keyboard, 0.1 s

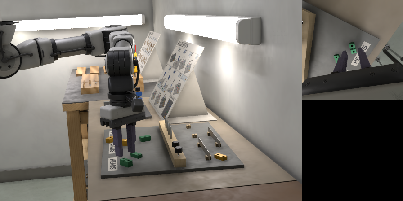R -83 352 1062, 0 100 0, -74 0 -68, 30. Base. Camera 404, -1 21 98, 100 5 0

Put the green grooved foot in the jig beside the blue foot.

-
